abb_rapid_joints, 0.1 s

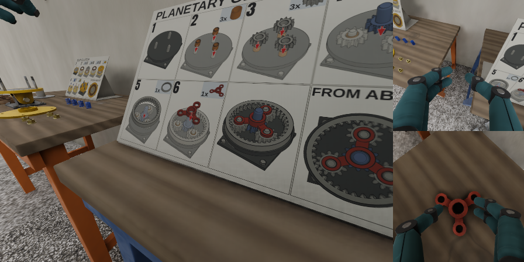R joints 73 69 -41 91 71 -73 114, 641 -311 51, 45 10 -89, 21 -98 -1, 57, tips 0 -38 145, 12 37 146, -12 37 146. L joints 113 98 -73 133 -103 52 -42, 516 203 233, 69 -32 -65, -42 -91 0, 23, tips 0 21 146, 12 -20 146, -12 -20 146. Torso joints 421. Base. Camera 192 -18 139, 90 -18 -39, -20 -98 0
T_ROB_R: MoveAbsJ [73.4,69.0,-40.6,91.0,70.5,-73.3,113.7], vmax, fine, tool0;
T_ROB_R: g_MoveTo 57.4;
T_ROB_R: Set_thumb [0.0,-37.7,145.5];
T_ROB_R: Set_index [11.5,36.8,146.5];
T_ROB_R: Set_middle [-11.5,36.9,146.4];
T_ROB_L: MoveAbsJ [112.9,98.4,-72.8,133.0,-103.1,51.8,-41.7], vmax, fine, tool0;
T_ROB_L: g_MoveTo 23.3;
T_ROB_L: Set_thumb [0.0,20.8,145.5];
T_ROB_L: Set_index [11.5,-19.6,146.4];
T_ROB_L: Set_middle [-11.5,-19.6,146.4];
Set_torso [420.9];
Set_base [0.0,0.0,0.0];

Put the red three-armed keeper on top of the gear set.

T_ROB_R: MoveAbsJ [72.6,68.7,-40.8,91.2,69.9,-72.6,114.0], vmax, fine, tool0;
T_ROB_R: g_MoveTo 58.2;
T_ROB_R: Set_thumb [0.0,-37.8,145.4];
T_ROB_R: Set_index [11.5,37.0,146.4];
T_ROB_R: Set_middle [-11.5,37.1,146.4];
T_ROB_L: g_MoveTo 23.2;
T_ROB_L: Set_thumb [0.0,20.7,145.6];
T_ROB_L: Set_index [11.5,-19.5,146.7];
T_ROB_L: Set_middle [-11.5,-19.8,146.3];
